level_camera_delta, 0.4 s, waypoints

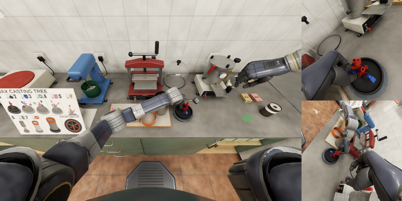R 410 321 329, 5 97 24, -98 0 20, 9, tips 15 30 124, 16 63 125, 6 44 75, -10 40 66, -22 39 60. L 206 569 383, 19 97 -11, -39 -2 -92, 0, tips 15 -39 124, 17 -51 125, 6 -44 67, -10 -42 59, -22 -40 54. Base. Head 0 53. Camera 641, 0 80 61, 100 0 0

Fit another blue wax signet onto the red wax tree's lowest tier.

R499500500500500500501t500500500i499501500m500500500r500501501l500500500 L499502501495500490500t501494498i501505498m500500500r500500500l500500500 E500500
